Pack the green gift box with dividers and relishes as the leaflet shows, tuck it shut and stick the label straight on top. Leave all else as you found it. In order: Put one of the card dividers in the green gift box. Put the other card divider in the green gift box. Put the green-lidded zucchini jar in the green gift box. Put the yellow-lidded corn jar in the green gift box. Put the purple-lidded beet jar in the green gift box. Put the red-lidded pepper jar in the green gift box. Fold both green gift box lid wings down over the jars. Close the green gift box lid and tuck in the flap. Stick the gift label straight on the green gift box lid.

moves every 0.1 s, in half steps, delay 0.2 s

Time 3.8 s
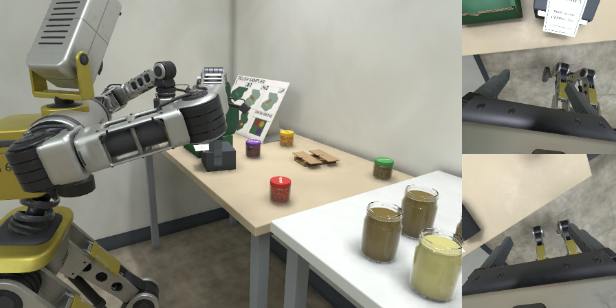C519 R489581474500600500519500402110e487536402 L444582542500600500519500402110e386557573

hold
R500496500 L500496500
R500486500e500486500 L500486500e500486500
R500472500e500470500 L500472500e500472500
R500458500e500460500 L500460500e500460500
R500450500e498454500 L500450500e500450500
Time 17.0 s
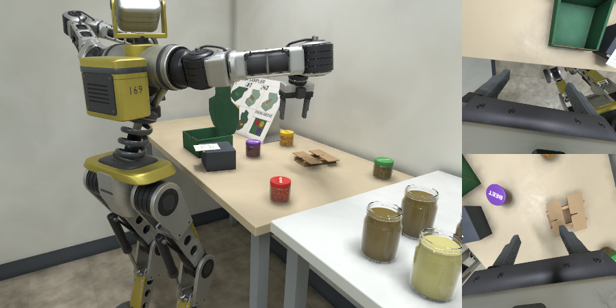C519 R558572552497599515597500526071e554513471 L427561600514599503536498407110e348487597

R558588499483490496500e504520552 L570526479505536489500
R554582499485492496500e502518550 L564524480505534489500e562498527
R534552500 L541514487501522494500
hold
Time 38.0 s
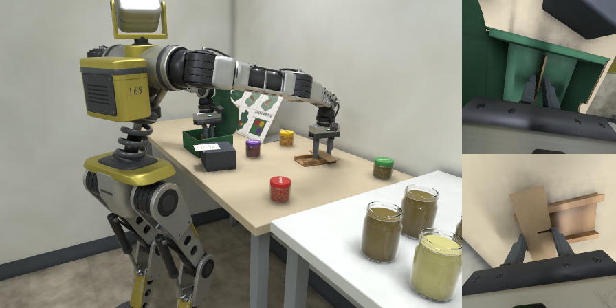C519 R589612563500600500406500466049e550536506 L477606588507599488413500451014e408529616

R475424495504494498500 L498450500
R449444492506488497500 L498444500500498500500
R424462489508482497500 L498446500498496500500
R406472488510478499500 L492452501494490503500
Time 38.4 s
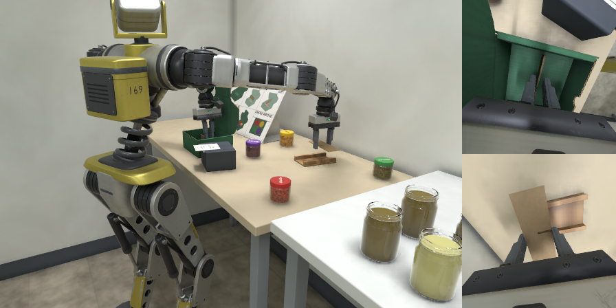C519 R587600562501600502407501464049e553529500 L477599588507599488413500451014e407526617

R396476487512476499500 L482464502488480503500
R394478487514476496500 L476476505484472504503
R394478487514476496500e500488456 L474484503483468506500
R396478487512474497500 L474486503481468506500
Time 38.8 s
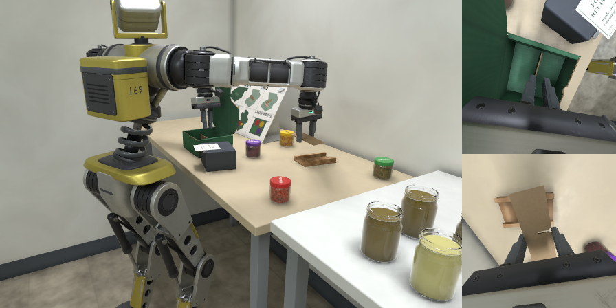C519 R568593560503600509413507450049e556525485 L475589588507598484418497443014e403522618

R396478487512474497500 L474486505480468504500
R394478487512474497500 L474488505482468504500
R394478491512476497500 L476486505482468504500
R395480495512476497500 L477486507481468506500e464496501
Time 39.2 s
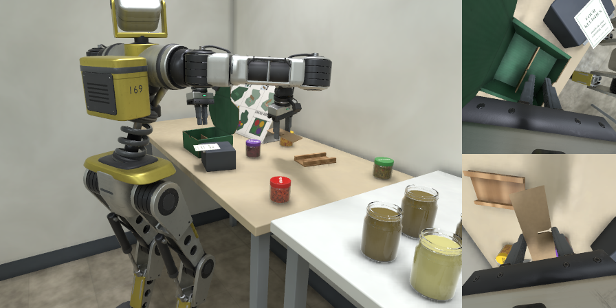C519 R545588557504598520425516436049e555523476 L469585589508596472434485427017e394522619

R395480499512474497500e502494520 L479486509481468506500
R398480505512474497500 L483486510482468504500
R397482511512476497500 L485484510482468504500
R397486517512476497500e499514569 L485486512482468504503
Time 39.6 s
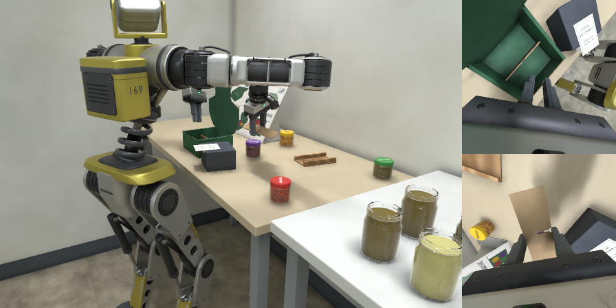C519 R522584555503596529438524425049e555523477 L464582591513592462454471416017e386522619

R404486522512476497500e489556574 L490486513482470504500
R410486523512478497500e479588573 L492486513484474504500
R411488527512478497500e464594583 L496486515484474504500
R404490536512478497500e454578597 L496488519484470504500
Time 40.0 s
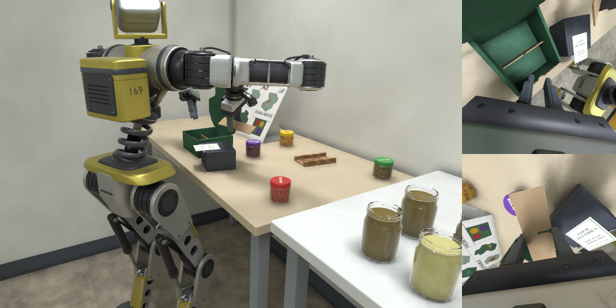C519 R500580559500593537454533418049e555528491 L461579593520587454476459412020e378523618

R398488541512476497500e444556604 L499486520482470504500
R398488541513476494500e440534602 L499484522482470504500
R398488541513476494500e431536593 L501486524483470506500
R396488541514474496500e424534582 L503484524483470506503
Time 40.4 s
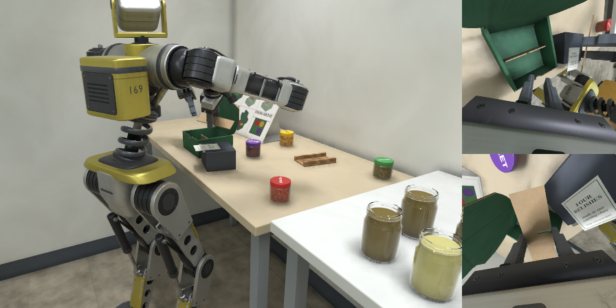C519 R479577566495589545469541414049e545544511 L460576597528581449496448415020e374523617

R396488541514474496500e425516576 L505484526482468504500
R397488543514474496500e424504572 L505484526482468504500
R405490544514472496500e430508555 L505484528482468504500
R421494542514472496500e438520534 L505484528482470504500
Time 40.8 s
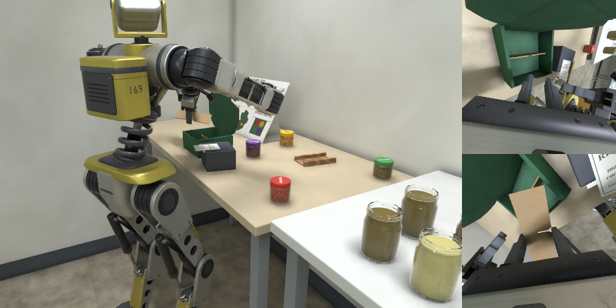C519 R457575575489585552487551415049e530550530 L461573602537576446518437424023e370523617

R444498539514474496500e460520515 L504488520488478503500
R469502538514476496500 L503496508494490501500
R495508537514476496500
R519514536512476497500 L500500500
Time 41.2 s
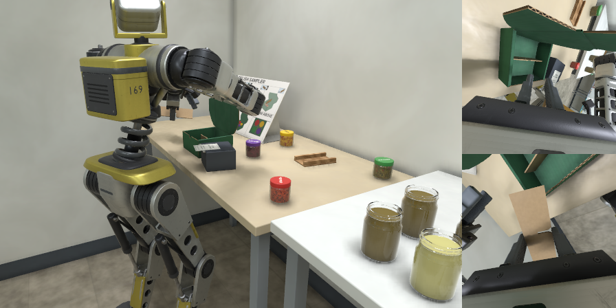C519 R440573584481580557506559419049e516553539 L462569608546571446535430438023e368523616

R545518535512478497500
R568522532512478497500
R585526532512476497500e575488436
R591528533511476495500e572482434
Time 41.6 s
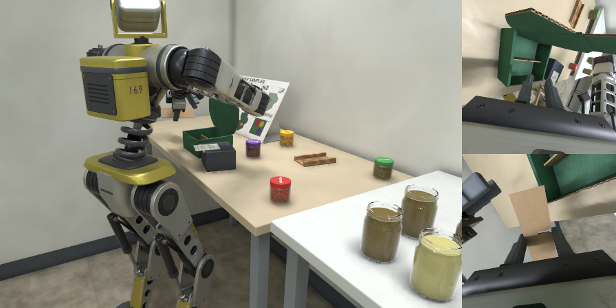C519 R443576592474575560522566428049e523553535 L462569608547570446535429439023e368523616

R570522526510482497500
R532510512
hold
hold
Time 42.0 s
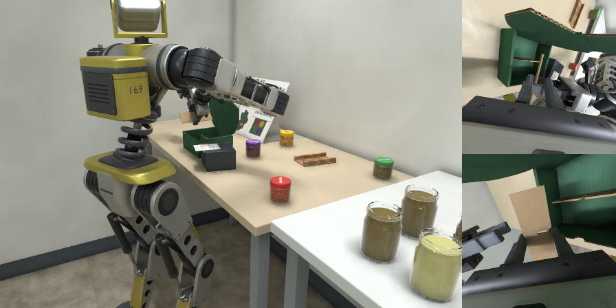C519 R460581599466571561535570438049e536551522 L462569608547570446535429439023e368523616

hold
hold
hold
R498500498
hold
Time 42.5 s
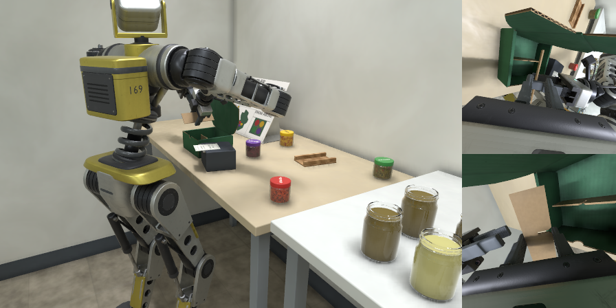C519 R461581599465571562535571438049e537550522 L462569608547570446535429439023e368523616

hold
L502504498
L514524484
L527542470500500502500
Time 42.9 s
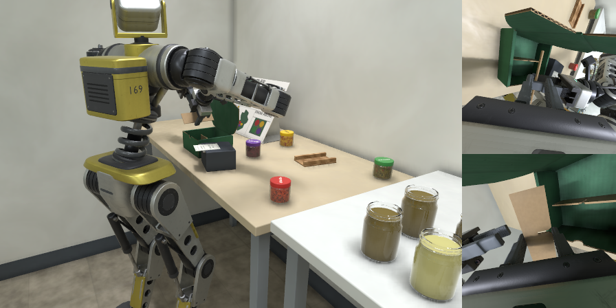C519 R460581599465571562535571438049e537551522 L462569608547570446535429439023e368523616

L529542472
L522530479
L509518489
hold
